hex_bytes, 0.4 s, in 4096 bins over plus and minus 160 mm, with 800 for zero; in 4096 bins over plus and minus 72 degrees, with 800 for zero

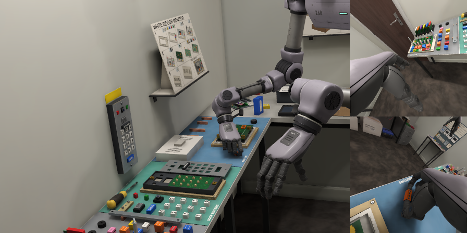R 172 704 1608, 1 100 0, 16 0 -99, 14, tips 16 25 109, 22 65 110, 5 43 74, -11 40 66, -27 37 59. L 204 483 909, 0 100 0, 93 0 36, 96, tips 15 12 123, 26 -105 124, 5 -106 125, -16 -106 122, -40 -102 103. Base. Camera 706, -3 30 95, 99 11 0

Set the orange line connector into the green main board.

7FF7FF7C08047F280EFFF8038617DC7EF7B17CC8008017C18008017C18048017DE800800800800800800000800800800800800800800800800800800800800800800800800800
